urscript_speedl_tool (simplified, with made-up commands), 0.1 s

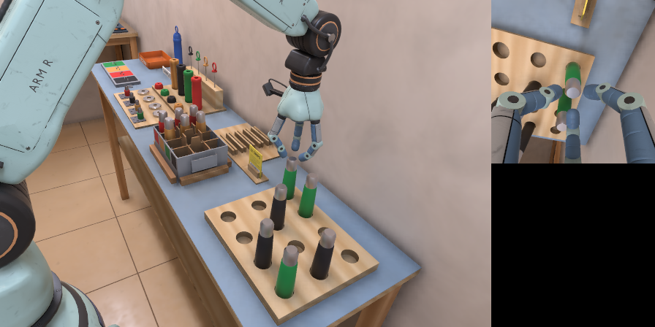R 125 390 624, 0 100 0, 96 0 27, 31, tips 0 -24 146, 20 12 147, -20 11 146. Base. Camera 518, 3 57 82, 100 -5 0

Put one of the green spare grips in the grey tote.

speedl(in_tool([-0.002, 0.003, 0.102, 0.00, 0.00, 0.00]), a=5)
rq_move(200)
set_thumb([0.000, 0.000, 0.000])
set_index([0.000, 0.000, 0.000])
set_middle([0.000, 0.000, 0.000])
set_base([0.000, 0.000, 0.00])
